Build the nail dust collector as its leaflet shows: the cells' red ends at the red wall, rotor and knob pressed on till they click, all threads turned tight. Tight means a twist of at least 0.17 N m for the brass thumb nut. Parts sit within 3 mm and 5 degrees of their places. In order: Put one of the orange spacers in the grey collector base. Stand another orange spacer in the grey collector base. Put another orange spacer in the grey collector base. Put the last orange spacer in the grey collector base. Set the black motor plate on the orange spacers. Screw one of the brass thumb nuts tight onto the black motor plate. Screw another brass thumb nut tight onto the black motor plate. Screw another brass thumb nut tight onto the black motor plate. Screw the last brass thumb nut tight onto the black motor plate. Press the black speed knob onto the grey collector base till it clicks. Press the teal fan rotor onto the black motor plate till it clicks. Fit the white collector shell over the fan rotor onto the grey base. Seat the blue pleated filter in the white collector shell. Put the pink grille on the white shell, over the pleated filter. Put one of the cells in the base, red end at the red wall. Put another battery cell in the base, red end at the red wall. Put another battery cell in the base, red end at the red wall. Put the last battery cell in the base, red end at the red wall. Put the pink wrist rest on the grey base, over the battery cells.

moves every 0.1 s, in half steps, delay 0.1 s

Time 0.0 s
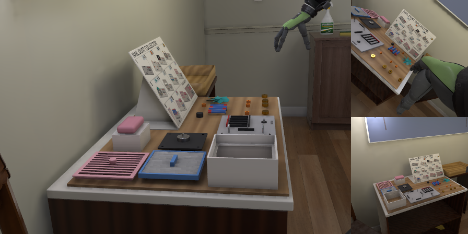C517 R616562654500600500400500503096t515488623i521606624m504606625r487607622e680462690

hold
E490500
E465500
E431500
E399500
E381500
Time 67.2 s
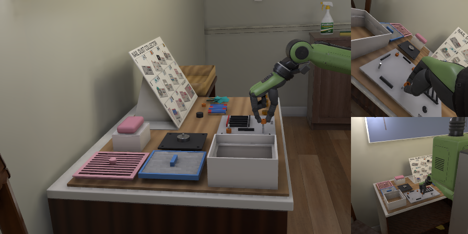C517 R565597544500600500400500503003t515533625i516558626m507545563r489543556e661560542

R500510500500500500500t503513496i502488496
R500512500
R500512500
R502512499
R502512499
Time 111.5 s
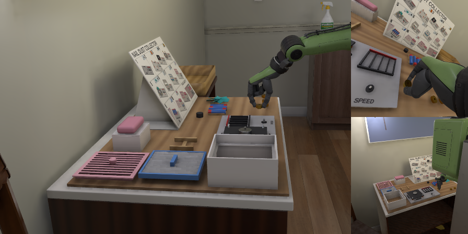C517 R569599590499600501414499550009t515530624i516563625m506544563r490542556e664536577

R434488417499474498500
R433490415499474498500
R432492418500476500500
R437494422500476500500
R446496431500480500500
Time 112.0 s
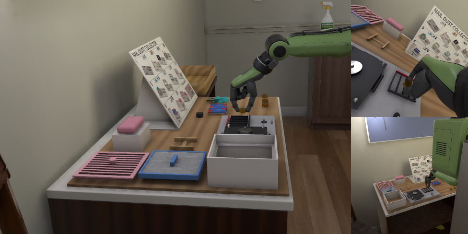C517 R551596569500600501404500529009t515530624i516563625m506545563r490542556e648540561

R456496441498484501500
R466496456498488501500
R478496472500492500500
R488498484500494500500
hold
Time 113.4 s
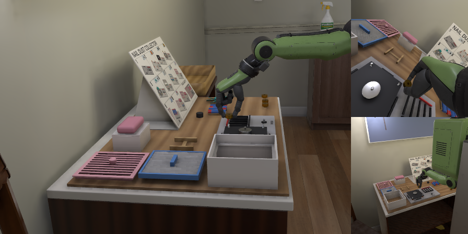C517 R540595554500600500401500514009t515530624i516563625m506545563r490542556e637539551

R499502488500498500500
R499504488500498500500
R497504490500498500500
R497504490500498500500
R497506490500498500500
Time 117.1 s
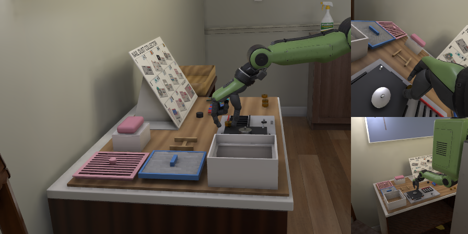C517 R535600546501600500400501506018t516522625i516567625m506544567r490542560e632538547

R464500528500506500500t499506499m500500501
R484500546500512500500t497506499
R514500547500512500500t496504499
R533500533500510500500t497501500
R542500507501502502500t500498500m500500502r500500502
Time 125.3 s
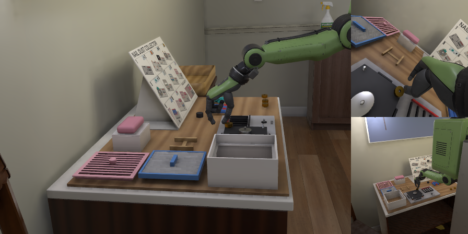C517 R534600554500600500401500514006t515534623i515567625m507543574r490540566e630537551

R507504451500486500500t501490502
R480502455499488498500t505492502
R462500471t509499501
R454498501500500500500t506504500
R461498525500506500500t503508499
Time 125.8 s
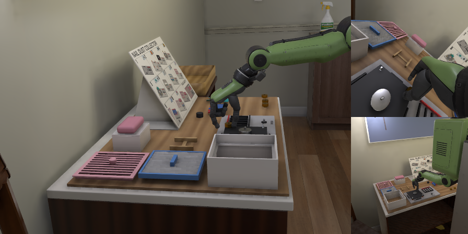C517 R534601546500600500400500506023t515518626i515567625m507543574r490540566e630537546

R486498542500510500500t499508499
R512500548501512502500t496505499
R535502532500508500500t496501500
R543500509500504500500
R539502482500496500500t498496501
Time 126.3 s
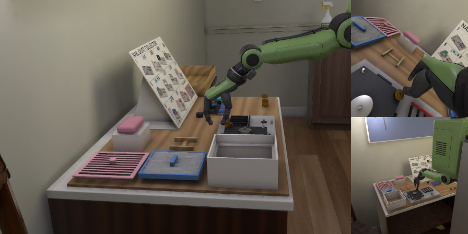C517 R532600554500600500401500513010t516531624i515567625m507543574r490540566e628536551

R529502465500492500500t500494501
R515500470500492500500t502495501
R504500482t506497500
Rt504499500
hold
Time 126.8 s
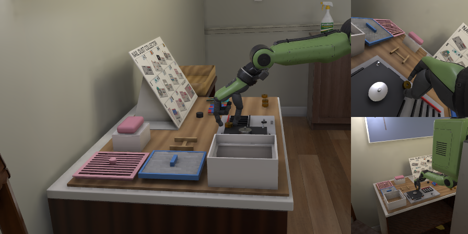C517 R538600550500600500400500509016t514524625i515567625m507543574r490540566e635539548

Rt502501500
Rt501502500
hold
Rt500503500
hold
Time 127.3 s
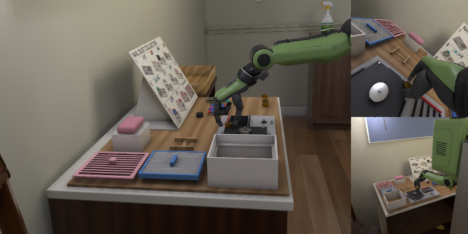C517 R538600549500600500400500509016t516524625i515567625m507543574r490540566e634539548

R503500500t500504499
R507500500
Rt499504499
R503500500
Rt499500500
Rt499499500
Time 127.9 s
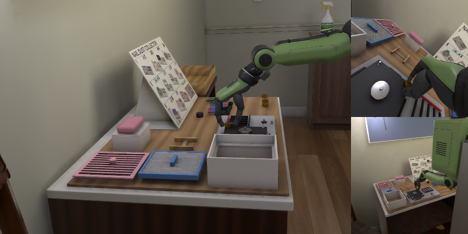C517 R539600550500600500400500509013t516527624i515567625m507543574r490540566e636539548

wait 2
Rt500504500i501495500
hold
Ri501495500
Rt500504499i500494498
Rt501511497i502488496m500500497r500500497
Rt501517495i502483494
Rm500500497r500500497
Rt501517495m500500497r500500497
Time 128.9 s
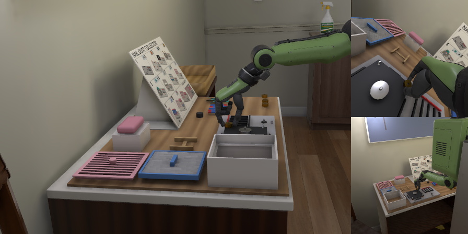C517 R539601550500600500400500509010t515529624i515564625m507543572r490540564e636539548

Ri503483495m500500497
Rm500500497r500500497
hold
Rm500500497r500501497
hold
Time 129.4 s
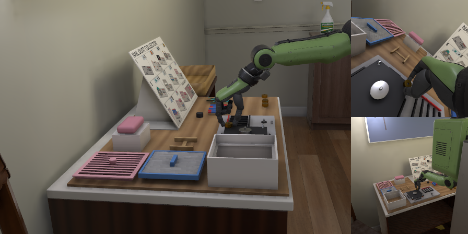C517 R539600550500600500400500509009t515529624i515563625m507544568r490540560e636539548

Rm500500497r500501498
hold
Rm500501498r500501499
hold
hold
Rr500501499
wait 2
Rt501509497i502491497m500500501r500499501
Rt500496500i500504500m500500502r500499503
Rt498495500i501505500m500500503
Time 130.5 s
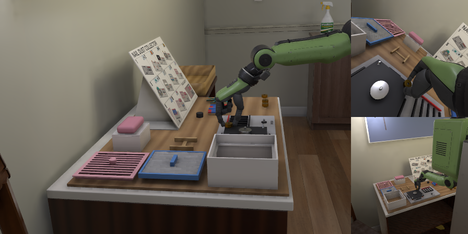C517 R539600550500600500400500509010t515529624i516564626m507545563r490543556e636539548

Rt493497500i506503500m500500503r500500503
Rt488502500i512498500
Rt486506500i513494500m500500502r500499502
Rt491508500i509492500
Rt500510500i501490499m500500502
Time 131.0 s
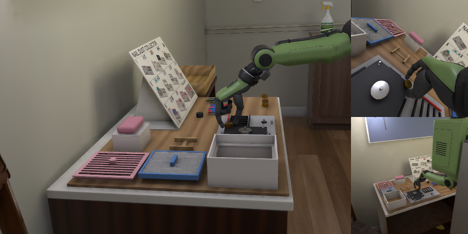C517 R539600550500600500400500509012t504528624i527565626m507545567r490542560e636539548

Rt509515498i493485496r500500501
Rt513516497i491483494
Rt515511498i493487495
hold
Rt515512497i494487494
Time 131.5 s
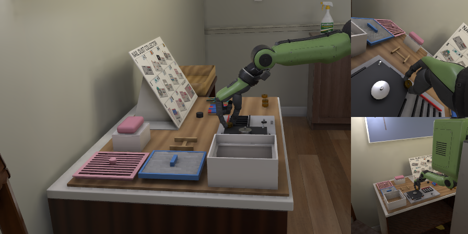C517 R539600549500600500400500509001t503535624i528557625m507545569r490541561e636539548

Rt514513496i493487494m500500501r500500501
Rt514515495
Rt514516494i493485493
hold
Rt511518493i496483493
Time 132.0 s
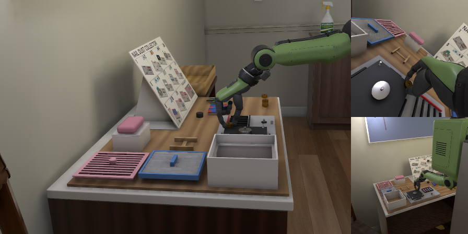C517 R539600549500600500400500509007t510531625i522561626m507544570r490541562e636539548

Rt509519493
Rt503499500i497503500
Rt502495500i498506500
R502500506500502500500t501495500i498506500
R501500504t496497500i503503500
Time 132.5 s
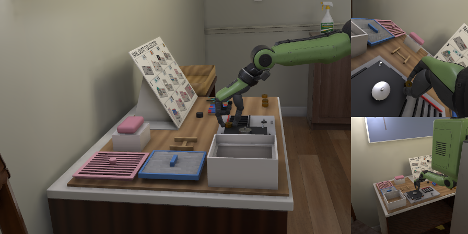C517 R539600549500600500400500509012t517528624i515565626m507545570r490541562e636539548

Rt489501500i510499500
Rt484505500i514495500
Rt486507500i512493500
Rt496509499i505491499
Rt506513498i496487497
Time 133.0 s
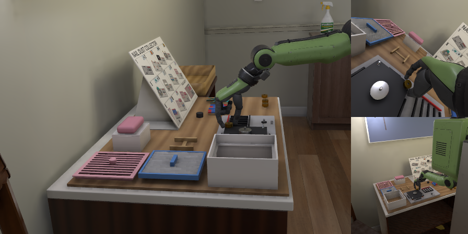C517 R539600550500600500400500510010t501529625i529564626m507545570r490541562e636539548

Rt513517497i492483495
Rt515511499i493487496
Ri493487495
Rt514511497
Rt514512496i493487494
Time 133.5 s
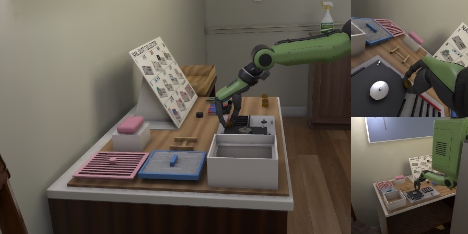C517 R539600550500600500400500510002t504535625i528558626m507545570r490541562e636539549

Rt515513495
Rt515514495i494486493
Rt516516495i495485494
Rt516516495i496485494
Rt516517494
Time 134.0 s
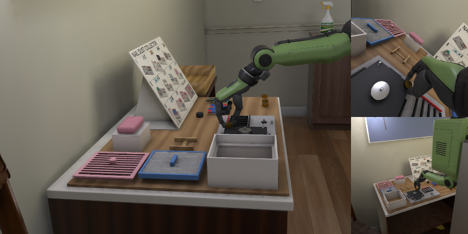C517 R539601549500600500400500509005t505532623i521560625m507545570r490541562e636539548

Rt511498500i496503500
Rt510495501i496505500
Rt509495501i497506500
Rt502497500i501503500
Rt492499500i507501500
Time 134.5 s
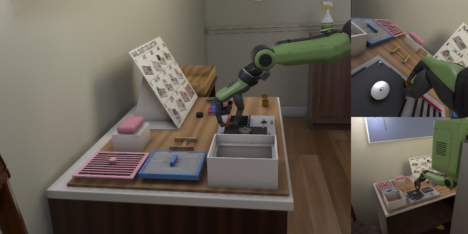C517 R539600549500600500400500509014t516527624i515566626m507545570r490541562e636539548

R500500500t486503500i513497500
Rt485507500i514493500
Rt492508499i508492499
Rt502512499i499489498
Rt511515498i493485495
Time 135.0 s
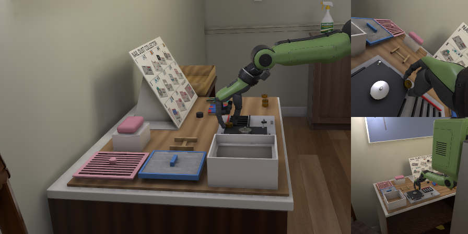C517 R539601550500600500400500510007t500531624i531561626m507545570r490541562e636539548

Rt513516497i492483494
Rt515511499i493487496
Rt514511498i492487495
Rt514512497i492487494
Rt514513495i493486493
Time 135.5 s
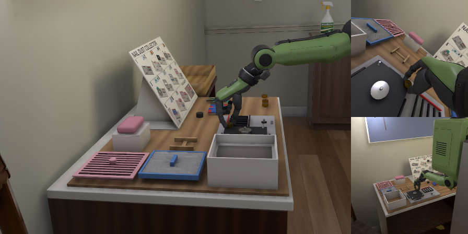C517 R539600550500600500400500510002t504534625i528558626m507545570r490541562e636539548

Rt515515494i494486493
hold
Rt515517494i496484494
hold
hold
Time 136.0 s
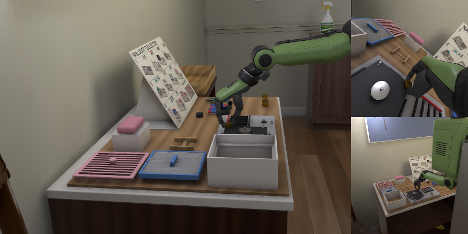C517 R539601549500600500400500509006t506532623i520561625m507545570r490541562e636539548

Rt510513496i499487495
Rt510502499i498498498
Rt510494501i497506500
Rt510494501
Rt505497500
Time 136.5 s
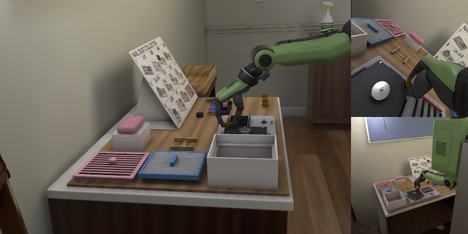C517 R539601549500600500400500509012t512528624i516564625m507545570r490541562e636539548

Rt500498500
Ri501501500
Rt500501500i501500500
Rt500501500i500501500m500500502r500500501
Rt499500500m499499504r500499504
hold
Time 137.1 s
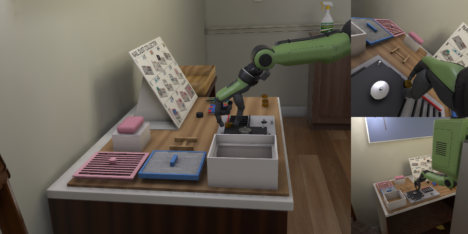C517 R539601550500600500400500510016t516525624i515568625m507544571r490541563e636539548

R500500500502496499500
R499500498507490500500
R500500497510484500500
R500500497512482499500
R500500497513482498500
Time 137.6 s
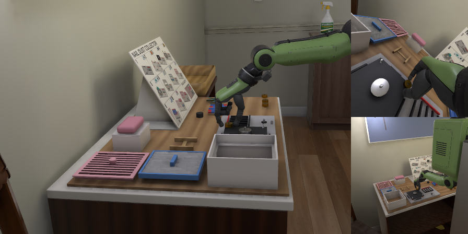C517 R539601550500600505400500502016t515525624i515569625m506543574r490540566e635539548

R500500497513480501500
R500500497514480502500
R500500497513482501500
R500498497510484500500
R502500499506492501500
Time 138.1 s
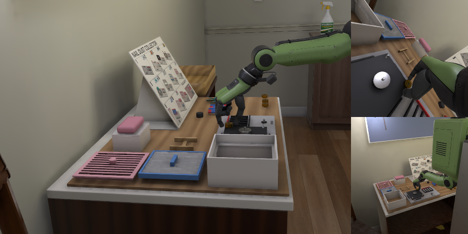C517 R539600550498599517401500485016t515525624i515569625m506543574r490540566e636539547

hold
R500500500
hold
Rt500504500i500495500
hold
Rt500504500i500494500
Rt500503500i500499499
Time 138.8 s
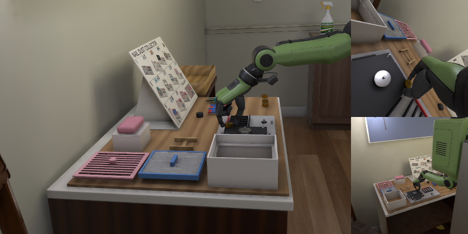C517 R539600549497598518402500482012t515528624i515566626m506543574r490540566e636539547

Rt500499500i500498499
Rt501512497i502485496m500500499r500500499
Rt502527489i505470488m500500497r500500497
Rt504540480i508460478
Rt505539481m500500497r500500497
Ri508461478m500500497r500500497
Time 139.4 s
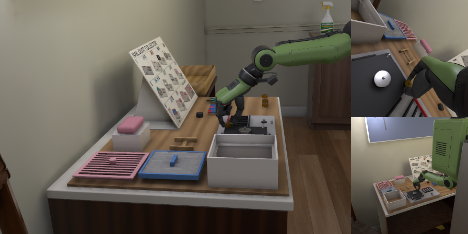C517 R539601549497598518402500482007t515531624i516562625m506544572r490540564e636539547

Rt506538481m500500497r500500497
Rm500500497r500500497
hold
Rm500500497r500501497
hold
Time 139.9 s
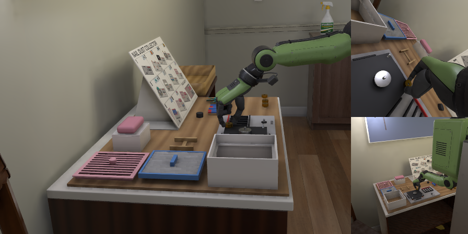C517 R539601549497598518402500482007t514531624i515563625m506544567r490540559e636539547

R501498502m500500497r500501498
hold
Rt507538481m500501498r500501499
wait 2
R500498503496506498500
R499498506492514499500
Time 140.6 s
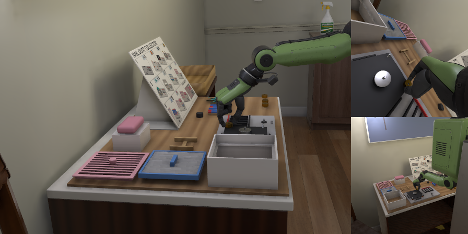C517 R539601549497598518402500482008t514531624i515563625m506545563r490542556e636539547

R499498506487520499500
R501498504487520499500
R500498507487520499500
R500498507487520499500
R500498507487520499500t510539480r500501499
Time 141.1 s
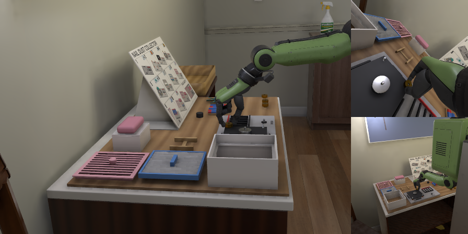C517 R539601549500600508400500497008t512531624i515563625m506545563r490542556e635539548

R501498509488520501500
R501498509488520501500
R501498509487520502500t513539480
R501500509487520502500
R501500509487520502500
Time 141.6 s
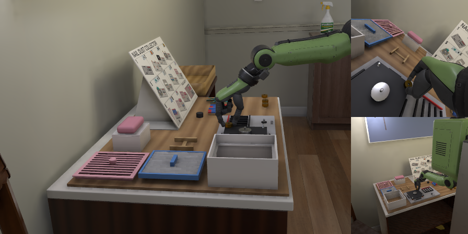C517 R539600549499600497401500514008t510531623i516563625m506545563r490543555e636539549

R503500508487520502500
R503500508487520502500
R504500509486520505500t515539480
R504500509486520505500
hold
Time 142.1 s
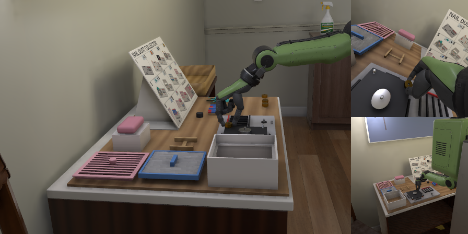C517 R539600549495599485405500531008t510531623i516563625m506545563r490543555e638539549

hold
hold
R502500506500502500500t509521493i503478492
Rt499500500i501500500
Rt496498499i501502500
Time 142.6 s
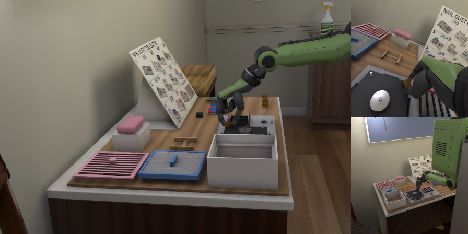C517 R539601550493598482407500536007t513531624i515562625m506545563r490543555e638540550

Rt496497499i500504500
Rt499497500i500504500
Rt501494500i500505500m500499503r500499503
Rt503496501i500503500m500500506r500499505
Rt503498501i499501500m500500506r500499505
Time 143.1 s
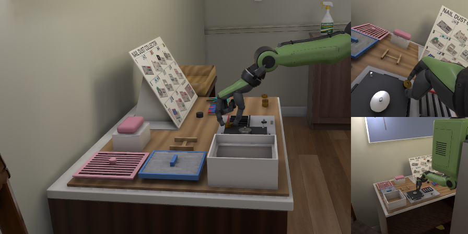C517 R539600550493598482407500536015t511526623i516568625m506544564r490543556e638540550

R500500500502496499500t503500501m500500506r500499505
R500500500508490497500m500499505r500499505
R499500498510486497500r500499504
R499500498512484496500m500500502r500499503
R500500497512482496500m500500502
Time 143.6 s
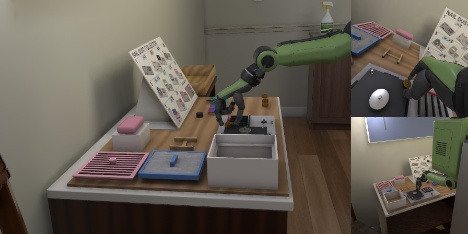C517 R539601551495599485405500532017t514524624i515569625m506543572r490541564e638539550

R500500497512482496500
R500500497513482498500
R500498497513480498500
R500498497510484497500
R499500498
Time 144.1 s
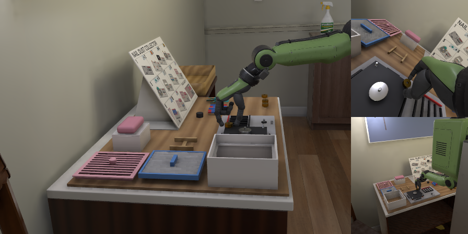C517 R540601551499600498401500514017t514524624i515569625m506543574r490540566e636539549

hold
hold
hold
hold
R500480500t501497500i500503500
R503464505500502500500
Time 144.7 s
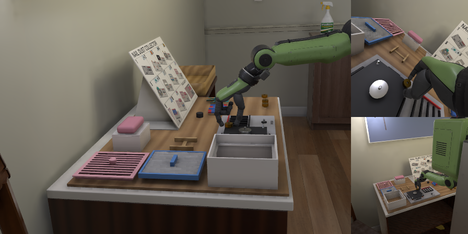C517 R540600550500600500401500511017t515524624i515569625m506543574r490540566e636539549

R516466530499512498500
R532482556496522498500t500499500
R543494575497528500500
R550502585499530498500
R553504588499530498500
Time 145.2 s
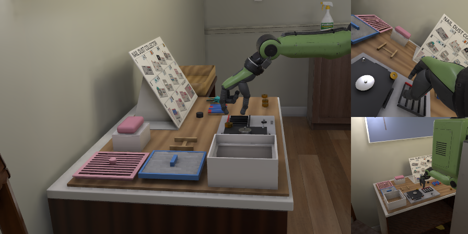C517 R547594563500600498404501527022t515521624i515572625m506543575r490540566e642540556

R553506588500530500500
R553508588502528499500
R554508589502528499500
R553506588502530499500
R553506588502530499500
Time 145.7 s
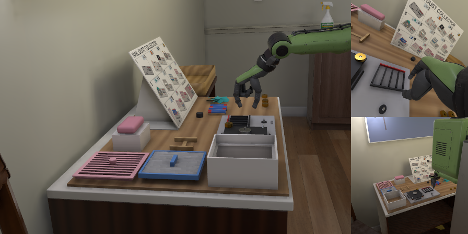C517 R561596586501600498415502552022t515521624i515572625m506543575r490540566e654538571

R554508587503530500500
R555508588503530500500
R555508588503530500500
R554506587503530500500
R551506582503530500500
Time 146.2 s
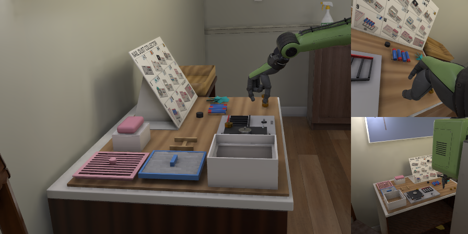C517 R575599608500600499432501573022t515521624i515572625m506543575r490540566e663532585

R549506576503528500500
R541504564503522500500
R534504552503518500500
R523502535502514499500
R516500523502508499500
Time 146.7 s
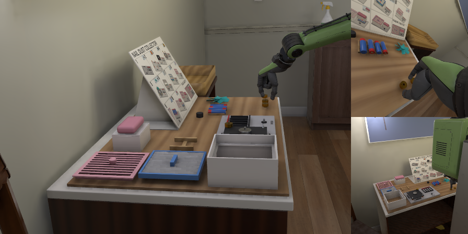C517 R586600625499600501449498586022t515521624i515572625m506543575r490540566e668526594

R506498513
hold
hold
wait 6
R500500497
hold
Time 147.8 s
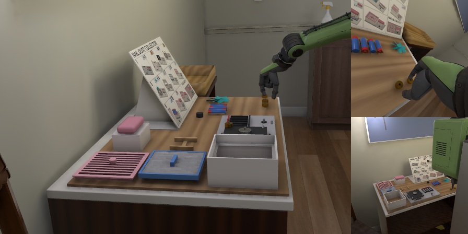C517 R587600627499600502451498587022t515521624i515572625m506543575r490540566e668525595

hold
R500500500
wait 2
R493506497
R487510495500496500500
R485514496499494498500
R488516496
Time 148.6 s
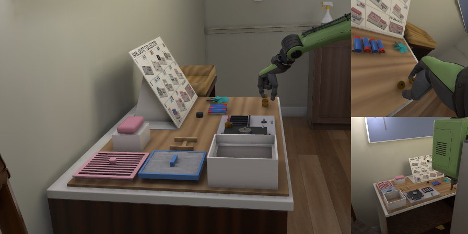C517 R586602627500600501449499586022t515521624i515572625m506543575r490540566e667526594

R490516497498498501500
R493516497498498501500
R497512500
R500510500500498500500
R500512500500496500500
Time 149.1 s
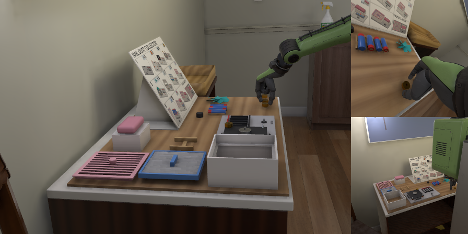C517 R584606626500600500448500585022t515521624i515572625m506543575r490540566e664528591

R499514498500496500500
R499510498
R500504500500498500500
hold
hold
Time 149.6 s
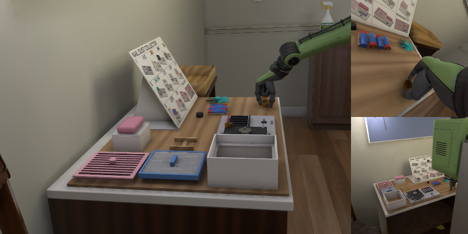C517 R584608626500600500445500584022t515521624i515572625m506543575r490540566e663529590

Rt500505500i500495500
hold
Rt500505500i500495500
Rt500504500i500495500
Rt500504500i500495500
Rt500504500i500495500
